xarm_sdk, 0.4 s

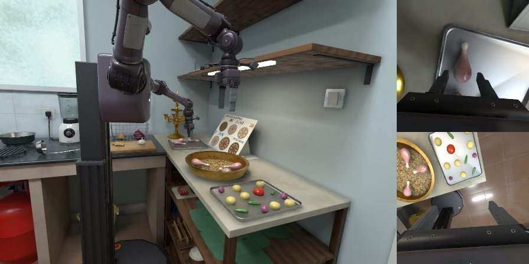R 420 -290 374, 0 0 -100, 0 -100 0, 110. L 432 661 57, 14 4 -99, 25 -97 0, 59. Base. Camera 203 -962 410, 18 97 -19, 98 -17 5
right.set_servo_cartesian([420.3, -290.1, 374.1, 180.0, 0.1, 0.0])
right.set_gripper_position(850)
left.set_servo_cartesian([431.9, 661.5, 56.8, 179.9, -8.6, 14.3])
left.set_gripper_position(460)
base.move(0.0, 0.0, 0.0)

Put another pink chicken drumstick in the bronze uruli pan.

right.set_servo_cartesian([420.8, -290.0, 374.0, 180.0, 0.1, 0.0])
left.set_servo_cartesian([432.0, 662.3, 25.7, 179.9, -8.5, 14.8])
left.set_gripper_position(437)
base.move(-0.1, -0.1, 0.0)
